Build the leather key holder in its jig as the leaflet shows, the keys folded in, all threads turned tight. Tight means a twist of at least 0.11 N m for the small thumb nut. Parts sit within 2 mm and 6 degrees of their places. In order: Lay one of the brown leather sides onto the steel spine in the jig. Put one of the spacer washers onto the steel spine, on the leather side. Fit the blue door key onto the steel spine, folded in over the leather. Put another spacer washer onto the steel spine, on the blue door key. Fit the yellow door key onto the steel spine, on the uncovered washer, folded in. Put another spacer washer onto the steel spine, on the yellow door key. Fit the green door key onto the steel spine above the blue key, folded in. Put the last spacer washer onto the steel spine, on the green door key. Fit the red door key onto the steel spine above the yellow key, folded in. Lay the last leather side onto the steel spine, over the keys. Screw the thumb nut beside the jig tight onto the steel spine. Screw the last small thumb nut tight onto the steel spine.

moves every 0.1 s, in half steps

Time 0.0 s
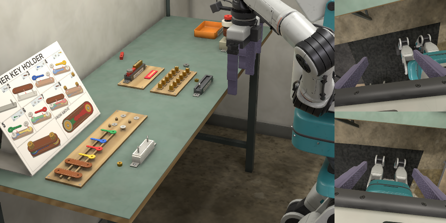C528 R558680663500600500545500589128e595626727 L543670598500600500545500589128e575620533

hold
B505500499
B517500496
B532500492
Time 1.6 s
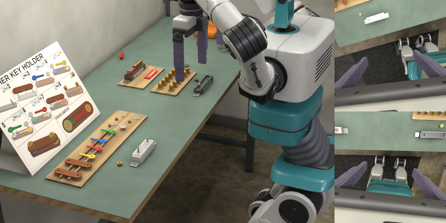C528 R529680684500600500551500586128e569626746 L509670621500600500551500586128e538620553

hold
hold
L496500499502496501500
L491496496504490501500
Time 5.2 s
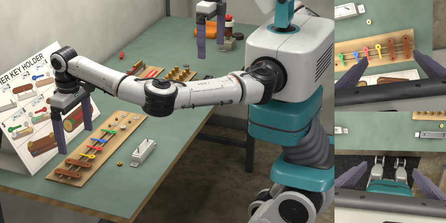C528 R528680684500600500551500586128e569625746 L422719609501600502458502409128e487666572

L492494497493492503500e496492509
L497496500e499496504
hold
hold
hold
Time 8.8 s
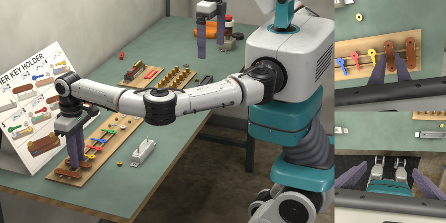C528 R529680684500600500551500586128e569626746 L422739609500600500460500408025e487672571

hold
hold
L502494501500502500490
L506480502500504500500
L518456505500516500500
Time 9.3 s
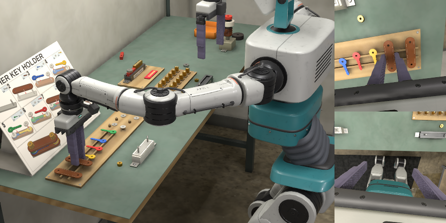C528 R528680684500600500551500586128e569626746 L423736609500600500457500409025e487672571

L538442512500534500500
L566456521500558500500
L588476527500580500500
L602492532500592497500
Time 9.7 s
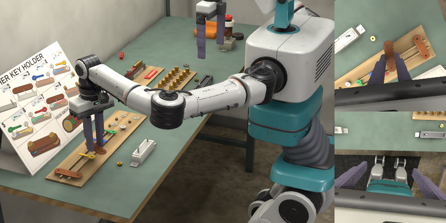C528 R528680684500600500551500586128e569626746 L438728614498600500419499441025e491670563

L607498535500598497500e523500467
L610500535500600497500e523496470
L608500534500598497500
L598502531501586496500
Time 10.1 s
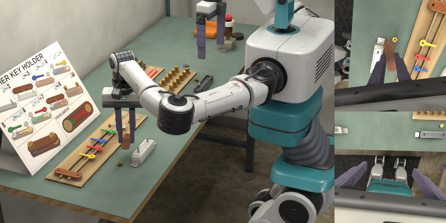C528 R529680684500600500551500586128e569626746 L461728622498600500401498510025e497670556

L579502526501572496500
L552502517500548497500
L526500508500524497500
L509500504501508498500
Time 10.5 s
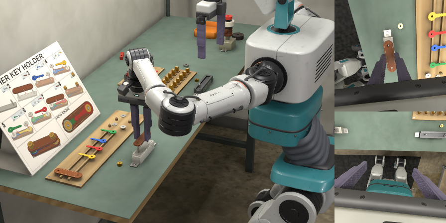C528 R529680684500600500551500586128e569626746 L471728625500600500408500540025e497670555

hold
hold
L500506500
L499510502
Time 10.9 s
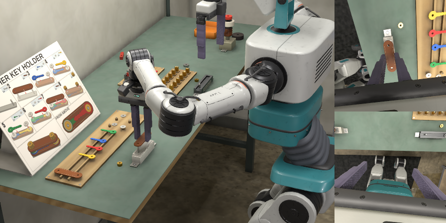C528 R529680684500600500551500586128e569626746 L471729625500600500408500540025e498671555

L499510502
L499508502
L500508500
L500508500
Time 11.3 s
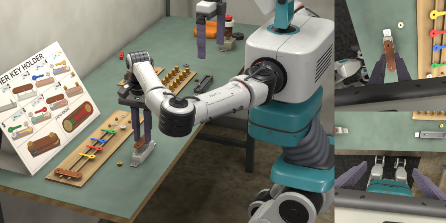C528 R529680684500600500551500586128e569626746 L471731625500600500408500540025e497671555

L500510500
L500512500
L500514500
L500516500
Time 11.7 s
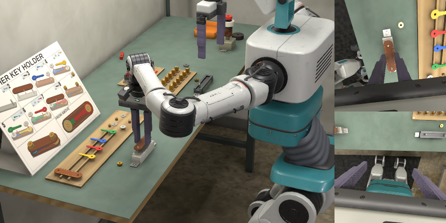C528 R529680684500600500551500586128e569626746 L471732625499600500408499540025e497671555

L500522500
L501526498
L501528498
L501530498500500497510
L501530498500500497509
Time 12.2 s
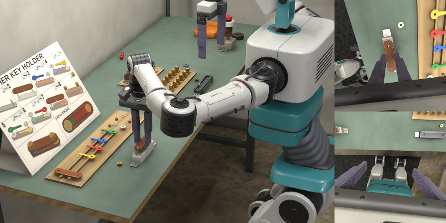C528 R529680684500600500551500586128e569626746 L471732625499600501408499540025e498672555

hold
hold
hold
L502496501
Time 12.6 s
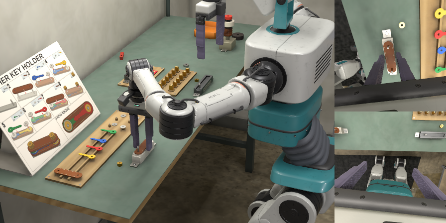C528 R528680684500600500551500586128e569626746 L471736625500600500408500540034e498673555

hold
hold
hold
hold
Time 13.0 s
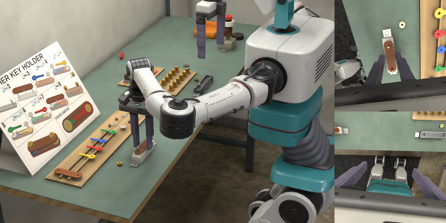C528 R529680684500600500551500586128e569626746 L471736625500600500408500540034e498672555

L500490500
L499480502
L498470503
L496466509500496500494
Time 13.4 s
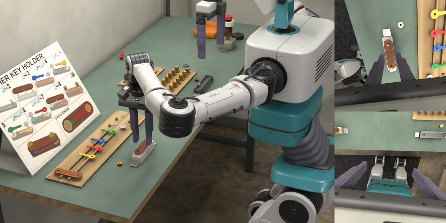C528 R529680684500600500551500586128e569626746 L471731626500600501408500540034e497672555

L486478531500488500500
L474492555498482499500
L461500580498472499500e450480579
L451502598499466502500
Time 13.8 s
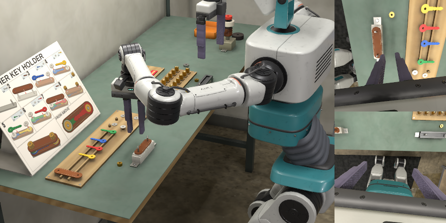C528 R528680684500600500551500586128e569626746 L464729640501600500403501523028e489669566

L449504605500464503500
L451510602502464501500
L458524585502470501500
L468534563500478503500
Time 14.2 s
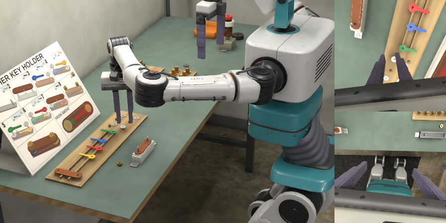C528 R528680684500600500551500586128e569626746 L454732660501600499400501499028e481668588

L482528536500486503500
L493518514
L498508503
L499504502502500501500
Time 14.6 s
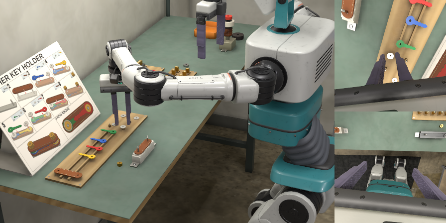C528 R529680684500600500551500586128e569626746 L453736663500600500400500495028e480669593

hold
hold
L500502500
L500506500
L500512500
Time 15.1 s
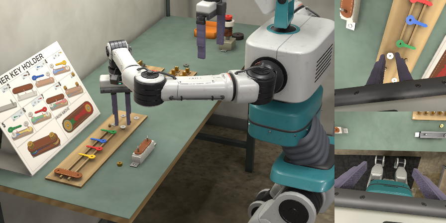C528 R529680684500600500551500586128e569626746 L453736663500600500400500495028e480670593

L500516500
L500514500
L500510500
hold
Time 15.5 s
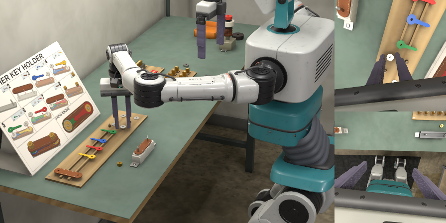C528 R528680684500600500551500586128e569626746 L453739663500600500400500495028e480671593

hold
L500500500500500500487
hold
hold
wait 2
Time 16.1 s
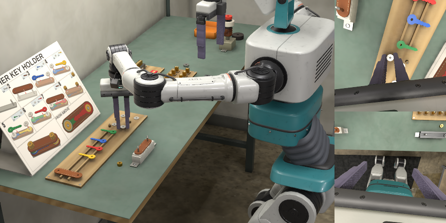C528 R528680684500600500551500586128e569626746 L453740663500600500400500495019e480671593

hold
L500500500500500500495
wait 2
L500490500
L502480497
L510462485500496500500
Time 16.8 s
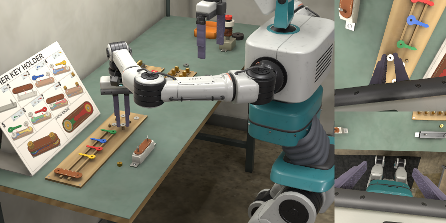C528 R528680684500600500551500586128e569626746 L453737663500600500400500494019e480670593

L521448470500492500500
L535456449501486498500
L550474428500480497500
L561490413498474499500e532498408
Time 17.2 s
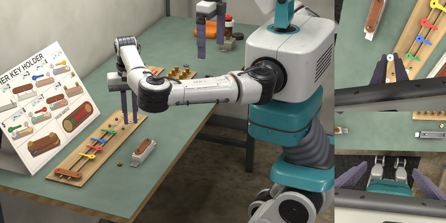C528 R528680684500600500551500586128e569626746 L462728650499600501402500482019e483668580

L564498411498474499500e538502410
L558500421500478497500e539506423
L546500437500482497500e536506437
L530502460498488499500
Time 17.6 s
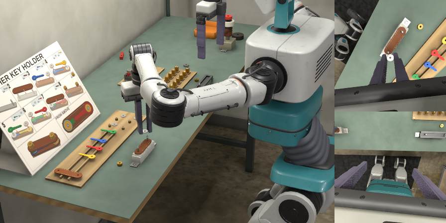C528 R529680684500600500551500586128e569626746 L473728634499600501406500467019e492668563

L514502480498494499500
L505500493
hold
hold
hold
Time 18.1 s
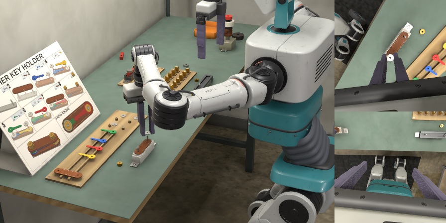C528 R529680684500600500551500586128e569626746 L475728633500600500406500465019e493669560

L500504500
L500508500
L500510500
L500510500
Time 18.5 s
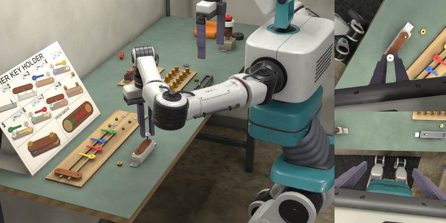C528 R528680684500600500551500586128e569626746 L475730633500600500406500465019e493669560

L500508500
L500508500
L500510500
L500510500
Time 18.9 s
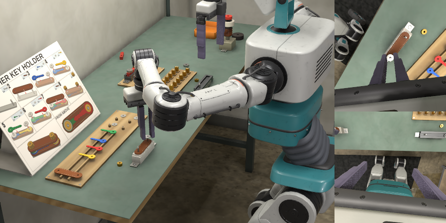C528 R528680684500600500551500586128e569626746 L475732633500600500406500465019e493670560

L500510500
L500512500
L500512500
L500508500
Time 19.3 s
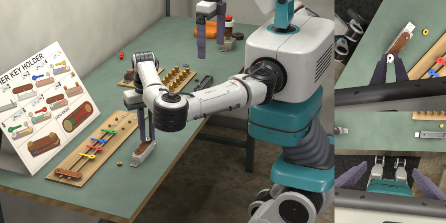C528 R528680684500600500551500586128e569626746 L475734633500600500406500465019e493670560

L500506500
L500504500500500500510
L500502500500500500508
hold
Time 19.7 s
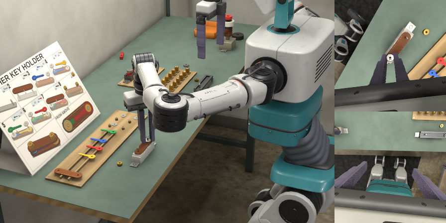C528 R528680684500600500551500586128e569626746 L475735633500600500406500465024e493671560

hold
hold
hold
L500488500
L497478500
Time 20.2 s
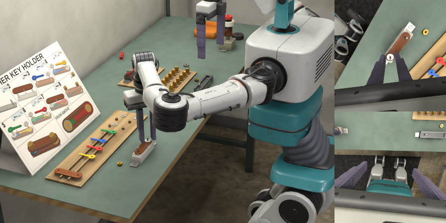C528 R528680684500600500551500586128e569626746 L475733633500600500406500465027e493671560

L492472501500494500500
L481472503500486500504
L448482512500468500500
L414496518500448500500
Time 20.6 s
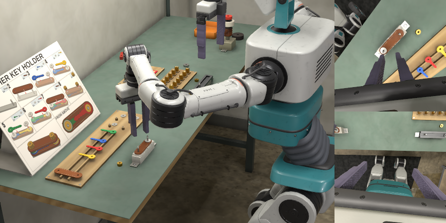C528 R529680684500600500551500586128e569626746 L469729634500600500412500453031e492669563

L391504524500434500500e468488556
L381508527500426500500
L392520525499434502500
L414534518500448503500
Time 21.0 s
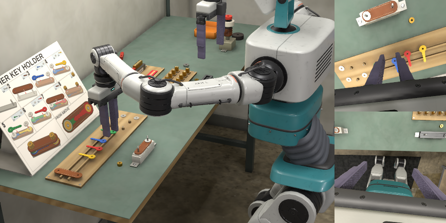C528 R528680684500600500551500586128e569625746 L443732640501600500449501414031e485668576

L447532509500468503500
L476520503500486503500
L493510500
hold
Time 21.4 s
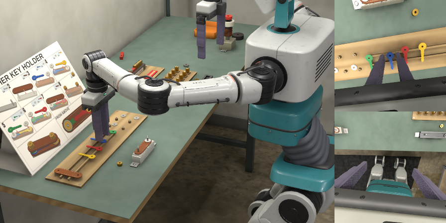C528 R529680684500600500551500586128e569625746 L438736640500600500459500409031e483670581

hold
hold
L502502501500498500500
L502506501
L500514500
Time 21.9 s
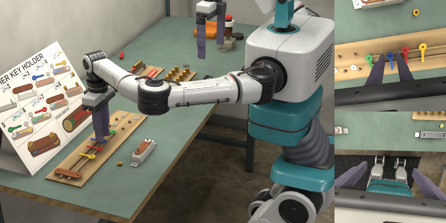C528 R529680684500600500551500586128e569625746 L438736641500600500460500408031e483670580

L500518500
L500514500
L500508500
L500504500
